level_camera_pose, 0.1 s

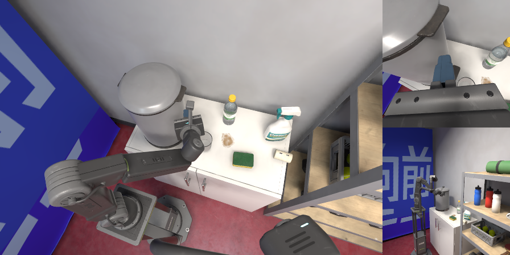R -68 653 387, -15 41 90, 98 -3 18, 0. Camera 973, -7 89 45, 100 8 0
R483663347485541590598497518000

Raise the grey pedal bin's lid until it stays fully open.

R484665350472539588595499530000
